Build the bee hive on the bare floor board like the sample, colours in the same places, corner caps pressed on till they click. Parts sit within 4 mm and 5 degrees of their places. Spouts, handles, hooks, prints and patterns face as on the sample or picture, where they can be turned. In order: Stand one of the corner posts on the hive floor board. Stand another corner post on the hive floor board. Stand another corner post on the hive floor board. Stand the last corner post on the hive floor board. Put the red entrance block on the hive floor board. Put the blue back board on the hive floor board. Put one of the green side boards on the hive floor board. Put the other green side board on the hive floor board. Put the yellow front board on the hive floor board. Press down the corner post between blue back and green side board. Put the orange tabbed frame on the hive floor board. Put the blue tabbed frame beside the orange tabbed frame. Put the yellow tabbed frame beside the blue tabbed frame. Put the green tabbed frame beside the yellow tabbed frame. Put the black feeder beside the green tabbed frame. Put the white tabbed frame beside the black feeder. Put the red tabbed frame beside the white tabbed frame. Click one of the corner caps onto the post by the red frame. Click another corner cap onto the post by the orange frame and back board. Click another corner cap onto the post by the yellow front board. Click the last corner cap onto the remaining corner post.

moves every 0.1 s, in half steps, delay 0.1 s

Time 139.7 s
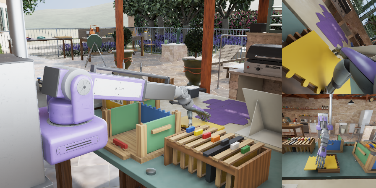C514 R576641625512598485577500564093t497483618i523624607m504625611r487633599l468624576e535585593

Rt498507502i499497503m499491504
Rt501506502
Rt503507503i499498501m499493503
R500500497500496500500t503507504i500499501
R498500496500492500500
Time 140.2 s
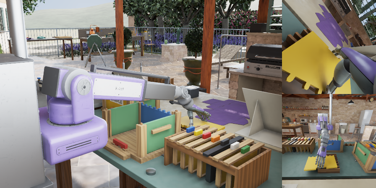C514 R577641625513598486576500564093t494483616i522623608m503623612r487633599l468624576e535585593

R497500495500488500500
R495500493500484500500
R495500493500482500500
R495500493500480500500
R495500493502480501500
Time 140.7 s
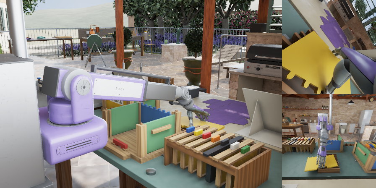C514 R576641624515598487568500573093t497483618i522623608m502623612r487633599l468624576e535585590

R494500492502480501500
R494502492502480501500
R494502492500480500500
R495502493500480500500
R495502493500480500500
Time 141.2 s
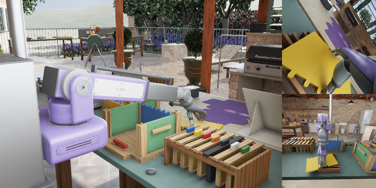C514 R575641623516598489556500583093t497483618i522623608m502623612r487633599l468624576e537585586

R494502492502480501500
R495502490500480500500
R494502492499478502500
R495502493499478502500
R495502493500478503500
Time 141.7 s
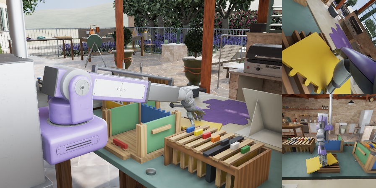C514 R574640622518598492542500591093t497483618i522624608m501623612r487633599l468624576e538585583

R494502492502480501500
R494504492500480500500
R494504492499480502500
R495504493499478502500
R495504493499478502500
